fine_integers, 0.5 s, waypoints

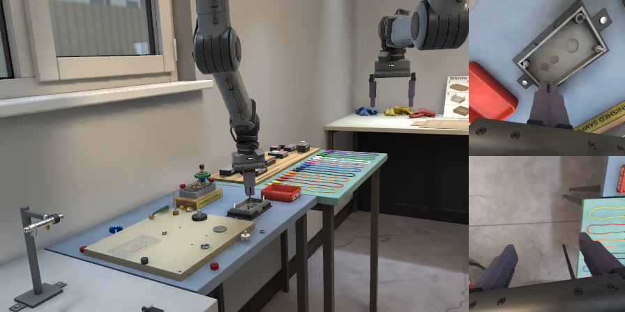R 508 -95 1100, 0 0 -100, 0 100 0, 94. L 349 302 849, -1 0 -100, -53 85 0, 4. Base. Camera -828 -188 1239, 89 40 -21, 40 -91 -6
50789,-9515,109967,2,31412,3,9400,34872,30161,84931,8699,-30143,-57,354,0,0,0

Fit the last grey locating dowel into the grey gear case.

50762,-9537,109949,2,31416,0,9400,34864,30183,84722,8698,-30145,-31,1854,-2,-7,2
